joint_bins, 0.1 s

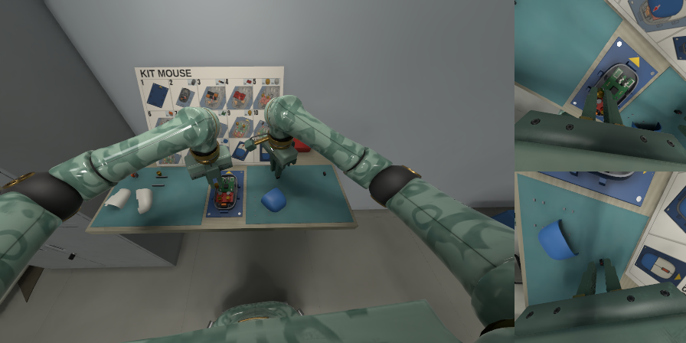R joints 66 19 -55 91 111 -140 -4, 519 -108 51, 0 0 -100, 92 40 0, 16. L joints 76 24 -73 98 113 -125 131, 484 86 55, 0 1 -100, 32 -95 -1, 12. Torso joints 279. Base. Head -6 51. Camera 167 -8 486, 63 -7 -77, -11 -99 0

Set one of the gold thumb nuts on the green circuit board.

128 128 128 128 128 128 128 37 129 123 126 124 127 130 134 18 128 128 128 128 128 128
